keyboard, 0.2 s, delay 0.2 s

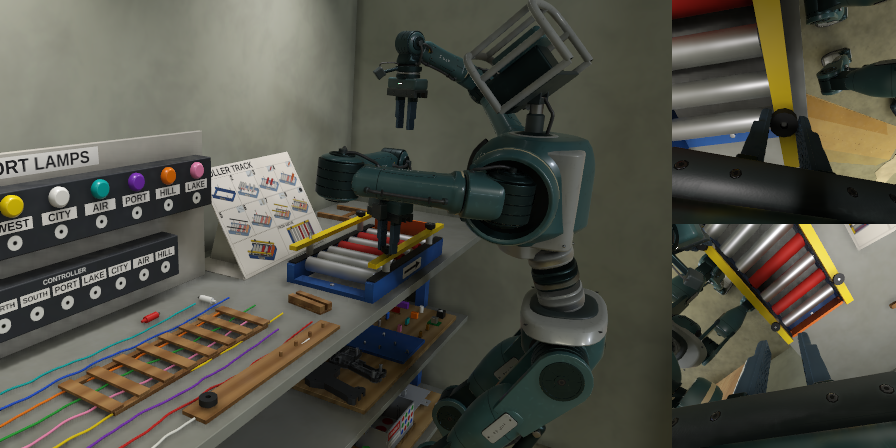R 191 158 1593, 0 100 0, -56 0 83, 32. L 141 430 1359, 0 100 0, 62 0 -78, 29. Base. Camera 1365, 1 27 96, 100 -4 0

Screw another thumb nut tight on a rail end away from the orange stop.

L> s1 e23 x13
